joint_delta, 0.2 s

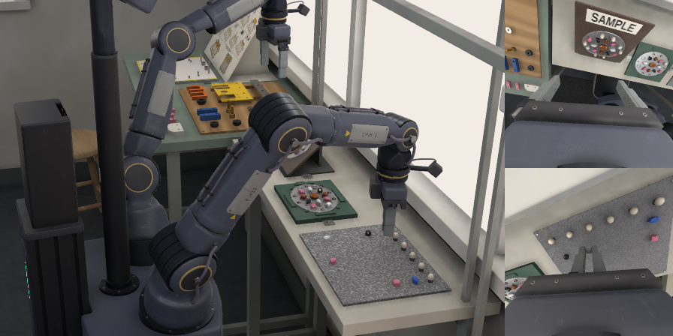R joints -8 29 0 79 -21 75 36, 526 -209 52, 0 0 -100, -38 -92 0, 12. L joints -2 24 -3 42 -21 112 -9, 491 351 259, 0 0 -100, 0 -100 0, 110. Torso joints 378. Base. Camera -297 -1476 857, 34 85 -41, 93 -37 1

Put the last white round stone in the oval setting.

R452506507504501511554488 B500500500
